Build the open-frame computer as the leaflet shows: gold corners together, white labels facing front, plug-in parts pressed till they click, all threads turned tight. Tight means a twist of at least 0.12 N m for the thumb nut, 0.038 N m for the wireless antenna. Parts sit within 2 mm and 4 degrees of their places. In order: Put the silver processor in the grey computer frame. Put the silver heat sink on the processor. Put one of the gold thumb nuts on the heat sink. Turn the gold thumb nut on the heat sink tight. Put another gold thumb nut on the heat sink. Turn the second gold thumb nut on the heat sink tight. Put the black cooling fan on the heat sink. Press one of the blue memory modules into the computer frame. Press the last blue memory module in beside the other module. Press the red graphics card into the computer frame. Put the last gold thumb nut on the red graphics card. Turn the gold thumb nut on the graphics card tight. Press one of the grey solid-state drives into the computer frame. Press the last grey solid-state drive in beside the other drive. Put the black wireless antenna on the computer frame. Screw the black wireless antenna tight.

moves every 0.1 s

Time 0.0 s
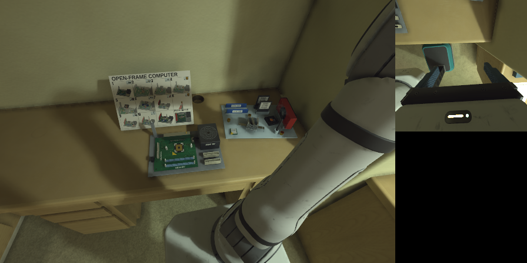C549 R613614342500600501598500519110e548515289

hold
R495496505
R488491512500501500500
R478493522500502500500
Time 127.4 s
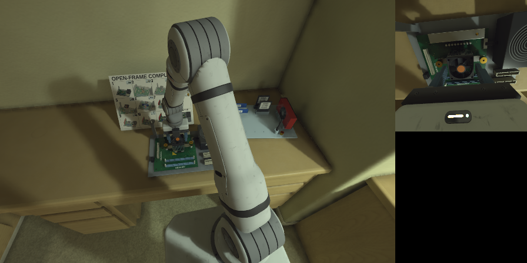C549 R473671381500600501599500512068e498537333

R500490500
R502479501500501500500
R510476507500507500500
R519480515500513500500
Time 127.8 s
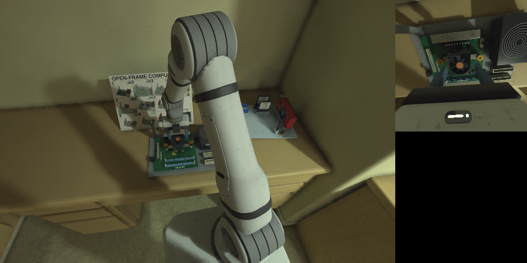C549 R475664382500600501600500508068e501533330

R525486520500516500500
R529490522500518500460
R531494524500519500460
R533497526500519500460
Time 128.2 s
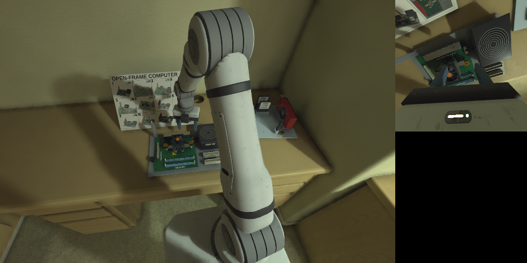C549 R487659391500600500598500481060e508533332

R533498527500519500460
R534499527500518499500
R535500527500518499500
R536501528500519500500
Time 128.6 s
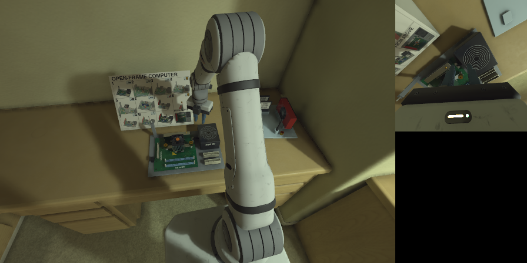C549 R502659403500600500589500455024e515536338

R536503528500519500500
R536504528500518499500
R536504528501518499500
R536505529501519500500
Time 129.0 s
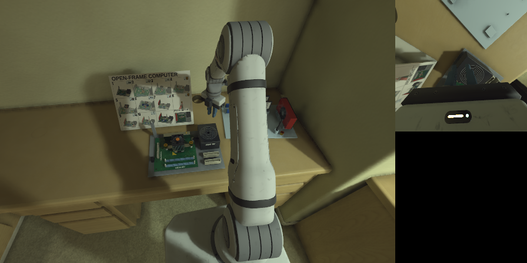C549 R517660416500600500573500432020e523542345

R536505528500519500500
R535507528500519500500
R535508528501518499500
R535508527501518499500
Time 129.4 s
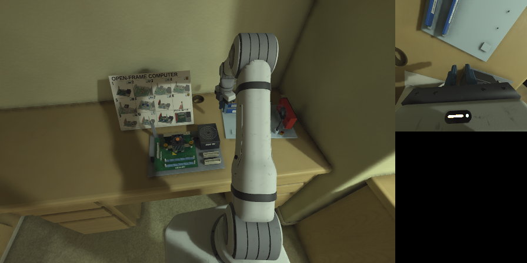C549 R533663428500600500551500414020e531551353

R534509526500519500500
R533511526500519500500
R532513525501518500500
R530514523501518499500
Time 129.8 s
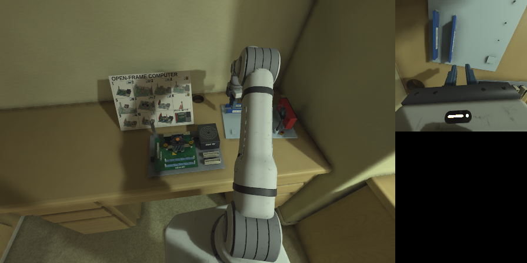C549 R547668440500600500525500403020e539563360

R526514520500517499500
R520516517500515500500
R514516511501510500500
R509515506501505500500
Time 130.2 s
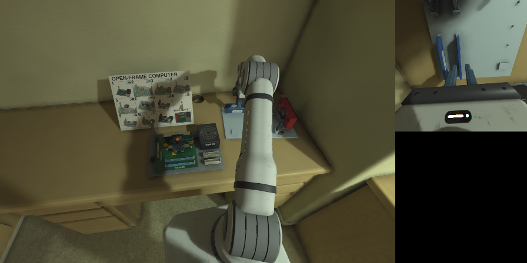C549 R556674447500600500503500400020e544575365

R504508503
hold
R500500500
hold
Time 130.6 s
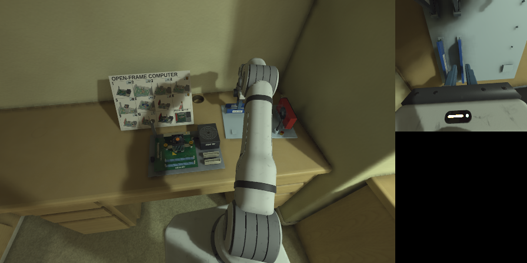C549 R558677448500600500502500400020e544577366

hold
hold
hold
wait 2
R499507500
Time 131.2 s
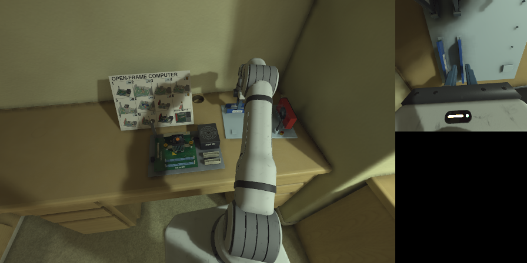C549 R557677448500600500502500400020e544577366

R499514500
R499516499
R500513499
R500510499
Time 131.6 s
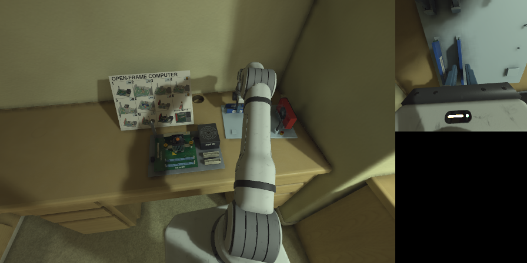C549 R557683448500600500502500400020e544580367

R500507500
R500503500
R500501500
R500500500500500500480
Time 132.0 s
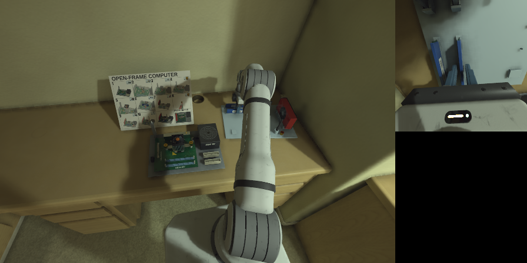C549 R557685448500600500502500400020e545581367

hold
hold
hold
hold
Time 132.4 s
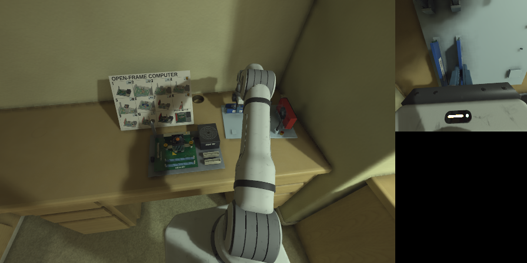C549 R557685448500600500502500400006e545582367

hold
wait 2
R500491500
R498481498
R490472490
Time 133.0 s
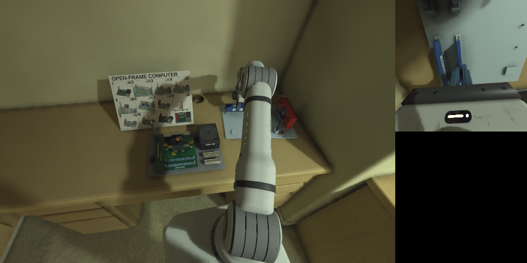C549 R556680447500600500502500400006e544579366

R480469480500499500500
R472470472
R468473467500499500500
R466477465499498500500
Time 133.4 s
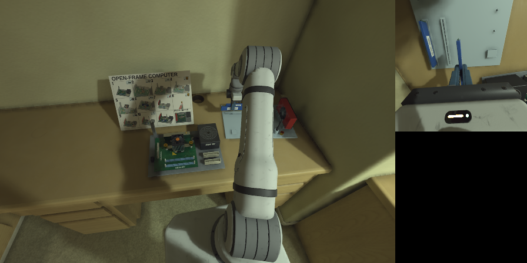C549 R544668434500600501503501400006e538560358

R465480464
R464483463499499500500
R463484462500499501500
R463485462500498501500
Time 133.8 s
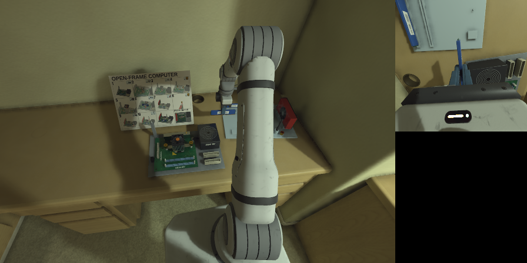C549 R528660418500600501505501400006e530545348

R463486463
R463489463499499500500
R462490462499499500500
R462492461500498500500
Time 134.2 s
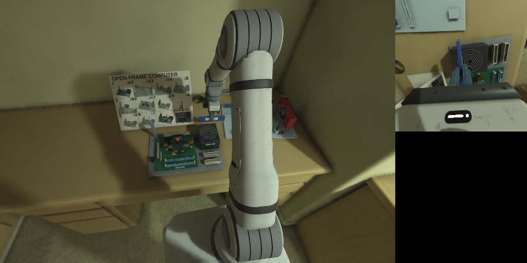C549 R512656402500600500507500400006e522534336

R462493461
R463495462500499501500
R463497462499499501500
R462501462499498501500
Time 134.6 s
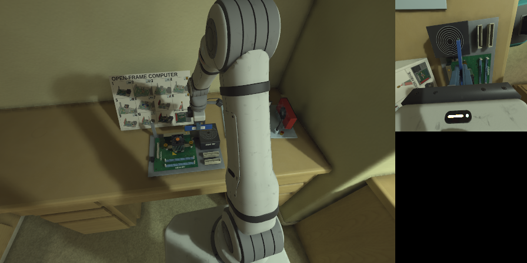C549 R496654385500600500509500400006e514527326

R462504462
R463509462500499500500
R464515464500499500500
R469526469500498501500
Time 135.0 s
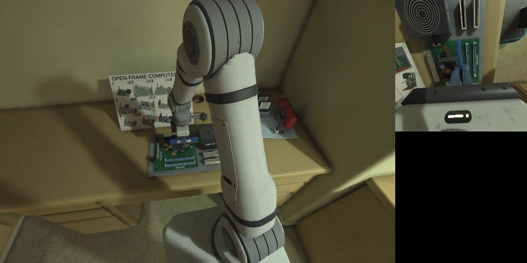C549 R480659369500600501511501401006e506526320

R476534475
R486536486
R494532495
R499523499
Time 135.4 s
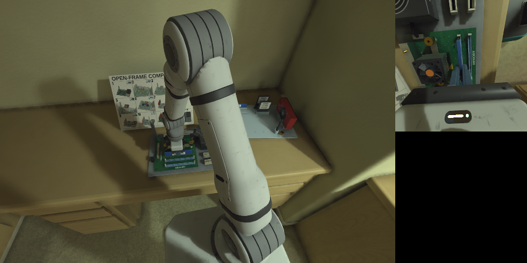C549 R475674363499600500512500401006e498532326

R500513500
R501505499
hold
R500500500
hold
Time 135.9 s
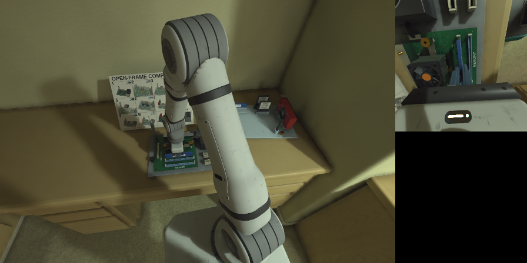C549 R475676363499600500512501401006e496534328

hold
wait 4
R500502500
R501504500
R501505500
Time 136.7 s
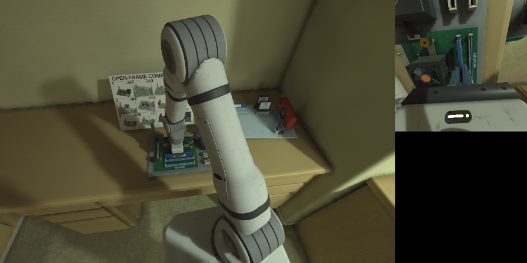C549 R475678363499600500512501401006e496535329

R500505500
R500506500
R500507500
hold
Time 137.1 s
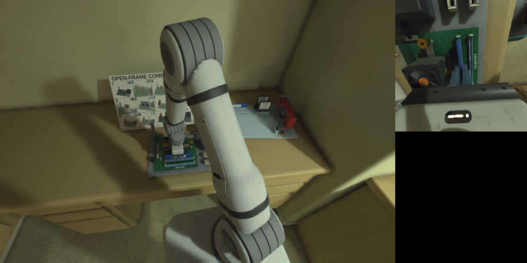C549 R475680364499600500512501401006e495536331

hold
hold
R499505500
R499508500
R499510500
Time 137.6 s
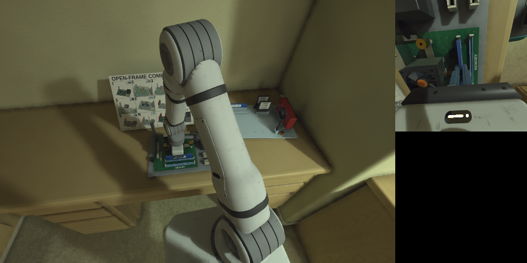C549 R475681364499600501512501401006e494537332

R499512500
R499514500
R499513500
hold
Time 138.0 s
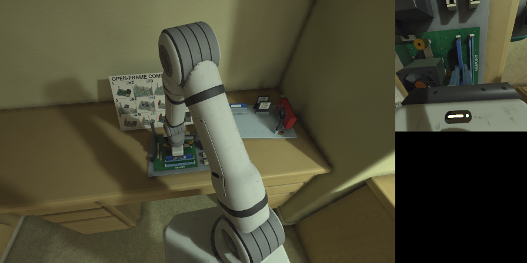C549 R474683364499600501512501401006e493539333

hold
R499508500
R499503500
R499500500
